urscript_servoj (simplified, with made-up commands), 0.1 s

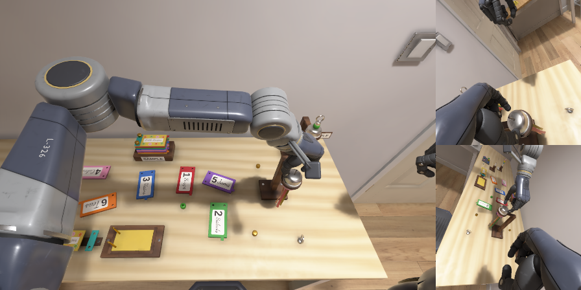R joints 96 81 -62 85 116 -106 -66, 328 -448 296, 0 0 -100, 42 91 0, 6, tips 18 32 106, 18 62 108, 7 43 74, -10 40 66, -21 39 60. L joints -3 98 -95 87 84 -51 25, 390 -199 230, 0 0 -100, -34 94 0, 22, tips 15 -21 124, 15 -72 125, 6 -43 74, -10 -41 66, -21 -39 59. Torso joints 560. Base. Head 0 49. Camera 111 -3 658, 65 0 -76, 0 -100 0
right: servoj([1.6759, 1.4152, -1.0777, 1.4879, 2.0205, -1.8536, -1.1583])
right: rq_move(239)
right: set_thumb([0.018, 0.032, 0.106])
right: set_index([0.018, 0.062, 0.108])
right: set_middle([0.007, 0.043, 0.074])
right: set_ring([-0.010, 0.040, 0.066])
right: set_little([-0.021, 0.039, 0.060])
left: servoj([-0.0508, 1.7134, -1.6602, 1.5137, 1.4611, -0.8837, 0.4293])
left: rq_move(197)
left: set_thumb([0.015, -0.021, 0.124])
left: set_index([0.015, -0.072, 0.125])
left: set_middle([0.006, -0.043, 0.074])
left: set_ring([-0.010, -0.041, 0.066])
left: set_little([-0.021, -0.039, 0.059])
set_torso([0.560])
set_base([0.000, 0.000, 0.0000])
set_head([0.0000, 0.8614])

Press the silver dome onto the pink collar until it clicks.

left: servoj([-0.0540, 1.7262, -1.6583, 1.5085, 1.4773, -0.8867, 0.4247])
left: rq_move(233)
left: set_thumb([0.015, -0.031, 0.124])
left: set_index([0.015, -0.062, 0.125])
left: set_middle([0.006, -0.043, 0.075])
left: set_little([-0.022, -0.039, 0.059])
set_base([0.000, 0.000, 0.0002])
